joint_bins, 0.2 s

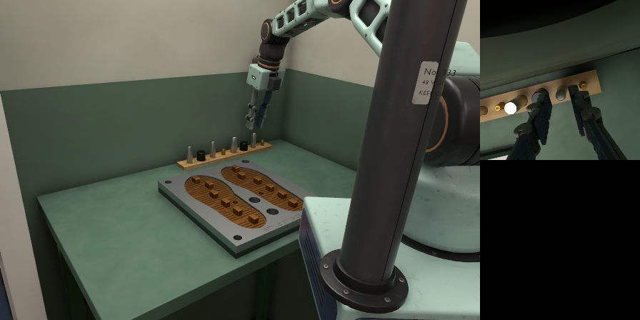R joints -7 62 18 51 -13 58 -18, 722 201 949, 16 12 -98, 61 -79 0, 28. Torso joints 398. Base. Camera -376 280 1284, 92 -3 -39, -1 -100 5

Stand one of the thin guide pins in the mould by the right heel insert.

129 129 128 132 128 121 128 51 128 128 128 128
